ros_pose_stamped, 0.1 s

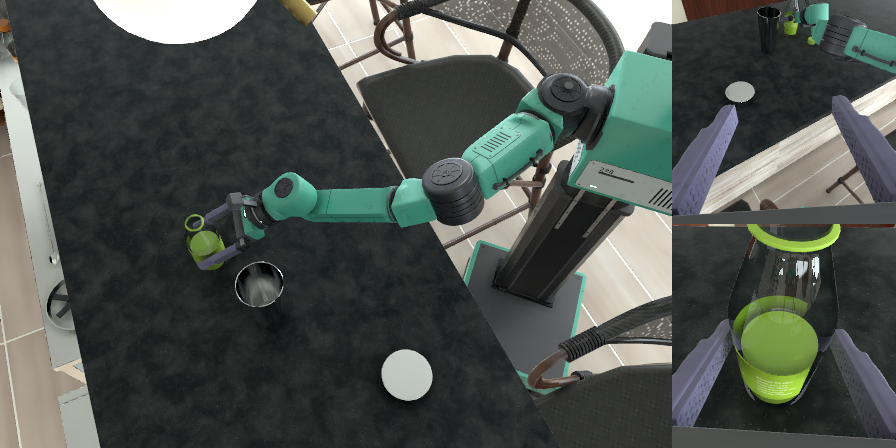R 463 -762 1066, 49 -71 -50, -82 -57 0, 80. L 371 33 1383, 14 -89 -43, -96 -23 17, 80. Camera 821 -313 2070, -44 -19 -88, -37 93 -2
right_pose: {position: {x: 0.4631, y: -0.7616, z: 1.0658}, orientation: {x: 0.769, y: -0.402, z: 0.442, w: 0.229}}
right_gripper: {position: 0.0800}
left_pose: {position: {x: 0.3708, y: 0.0332, z: 1.3830}, orientation: {x: 0.690, y: -0.489, z: 0.371, w: 0.383}}
left_gripper: {position: 0.0800}

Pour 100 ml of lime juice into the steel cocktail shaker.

right_pose: {position: {x: 0.4688, y: -0.7701, z: 1.0652}, orientation: {x: 0.768, y: -0.401, z: 0.443, w: 0.229}}
left_pose: {position: {x: 0.3709, y: 0.0335, z: 1.3828}, orientation: {x: 0.690, y: -0.489, z: 0.371, w: 0.383}}
